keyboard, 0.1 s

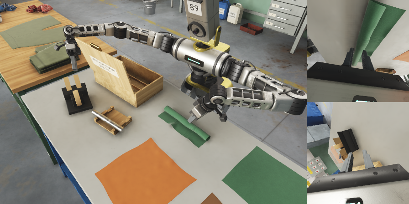R -435 668 1056, 16 71 -69, -17 70 69, 29. L 181 728 721, -31 91 28, -75 -6 -66, 25. Base. Camera 780, 0 66 76, 100 0 0

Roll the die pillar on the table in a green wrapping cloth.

L> d12 s6 i2 j1 x3
